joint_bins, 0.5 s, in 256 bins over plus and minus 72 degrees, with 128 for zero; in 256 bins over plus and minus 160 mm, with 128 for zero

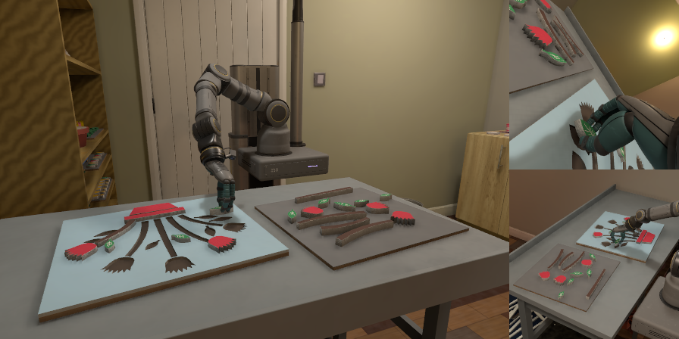R joints 90 58 58 96 -28 20 -48, 478 -305 48, 11 -11 -99, 98 18 9, 17, tips 13 23 105, 18 52 105, 3 53 105. Torso joints 523. Base. Camera 1215 -472 329, -92 31 -24, 33 95 -2

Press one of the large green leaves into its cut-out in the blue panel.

128 128 128 128 128 128 128 9 128 128 128 128 128 128 128 128 128 128 128 128 128
